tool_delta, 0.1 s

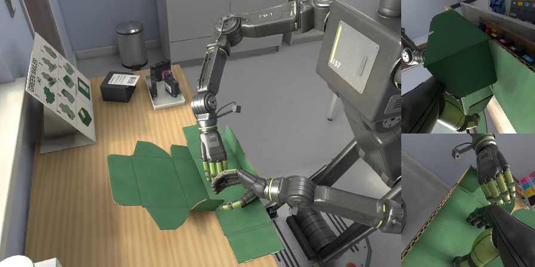R 45 824 750, 0 100 -1, 27 -1 -96, 75, tips 16 0 124, 21 90 125, 5 90 125, -12 91 122, -27 92 108. L 49 779 601, -89 35 -28, 30 1 -95, 43, tips 15 -18 124, 21 -76 125, 4 -76 125, -13 -77 122, -28 -79 109. Base. Camera 1641, -1 66 75, 100 1 0

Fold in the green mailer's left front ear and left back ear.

R501497511500501500498t500503501i500500500m499501501r500500500l499501500 L502501503500499500494t500495500i500505500m500505500r500506500l500506500 B500500500
